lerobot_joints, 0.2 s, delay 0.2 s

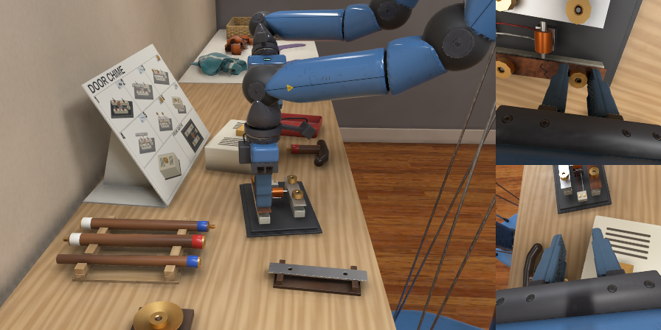R joints 22 18 69 41 -106 68, 496 -233 157, -6 70 -71, 100 9 0, 36. L joints -20 21 57 0 -78 23, 521 54 56, 0 0 -100, -5 100 0, 28. Torso joints 840. Base. Camera 545 879 509, 1 -91 -42, -100 0 -1
{"right_j1.pos": 22.2, "right_j2.pos": 18.1, "right_j3.pos": 68.6, "right_j4.pos": 41.0, "right_j5.pos": -106.1, "right_j6.pos": 67.7, "right_grip.pos": 39, "left_j1.pos": -20.2, "left_j2.pos": 21.1, "left_j3.pos": 57.4, "left_j4.pos": -0.1, "left_j5.pos": -78.4, "left_j6.pos": 23.3, "left_grip.pos": 30, "t1.pos": 839.9, "forward.pos": 0.0, "left.pos": 0.0, "turn_left.pos": 0.0}

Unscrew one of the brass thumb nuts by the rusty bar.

{"right_j1.pos": 22.1, "right_j2.pos": 18.1, "right_j3.pos": 68.6, "right_j4.pos": 41.0, "right_j5.pos": -106.1, "right_j6.pos": 67.7, "right_grip.pos": 39, "left_j1.pos": -20.1, "left_j2.pos": 21.1, "left_j3.pos": 57.6, "left_j4.pos": 0.1, "left_j5.pos": -78.6, "left_j6.pos": -26.4, "left_grip.pos": 30, "t1.pos": 839.9, "forward.pos": 0.0, "left.pos": 0.1, "turn_left.pos": 0.0}
